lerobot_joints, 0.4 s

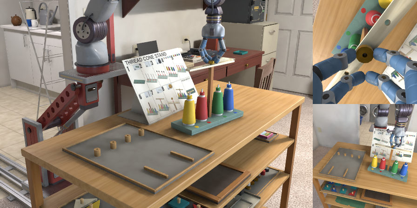R joints -15 33 91 0 55 167, 782 160 278, 0 0 -100, -88 -48 0, 22, tips 18 -18 146, 18 19 146, -18 7 142, -18 -7 142. Torso joints 535. Base. Camera 1521 -1093 564, -61 73 -32, 77 64 0
{"j1.pos": -15.4, "j2.pos": 33.0, "j3.pos": 91.5, "j4.pos": 0.1, "j5.pos": 55.4, "j6.pos": 166.7, "grip.pos": 17, "thumb_x.pos": 18.4, "thumb_y.pos": -18.4, "thumb_z.pos": 146.3, "index_x.pos": 18.4, "index_y.pos": 19.1, "index_z.pos": 146.2, "middle_x.pos": -18.4, "middle_y.pos": 7.1, "middle_z.pos": 142.5, "ring_x.pos": -18.4, "ring_y.pos": -7.1, "ring_z.pos": 142.5, "t1.pos": 534.9, "forward.pos": 0.0, "left.pos": 0.0, "turn_left.pos": 0.0}

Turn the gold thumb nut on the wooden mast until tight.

{"j1.pos": -14.7, "j2.pos": 31.9, "j3.pos": 93.6, "j4.pos": 0.1, "j5.pos": 54.6, "j6.pos": 124.9, "grip.pos": 27, "thumb_x.pos": 18.4, "thumb_y.pos": -25.8, "thumb_z.pos": 145.9, "index_x.pos": 18.4, "index_y.pos": 25.5, "index_z.pos": 145.9, "middle_x.pos": -18.4, "middle_y.pos": 19.0, "middle_z.pos": 144.7, "ring_x.pos": -18.4, "ring_y.pos": -19.0, "ring_z.pos": 144.7, "t1.pos": 534.9, "forward.pos": 0.1, "left.pos": 0.0, "turn_left.pos": 0.0}
